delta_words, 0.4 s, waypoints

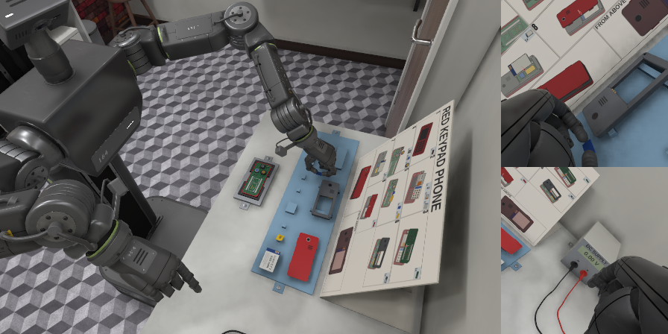R -170 521 188, 0 100 0, 93 0 -37, 61, tips 13 -11 103, 13 89 104, 5 37 63, -9 34 56, -18 33 50. L 136 730 538, 0 100 0, -92 0 39, 4, tips 14 -26 91, 15 -49 92, 6 -37 59, -8 -34 53, -18 -33 48. Camera 760, -6 78 62, 100 7 0

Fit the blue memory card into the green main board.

R right 0 open 1t500500500i500500500m500500500r500500500l500500500 L left 125 up 7 near 2 tipaway 0 close 3t500499499i500502499m500500500r500500500l501500501
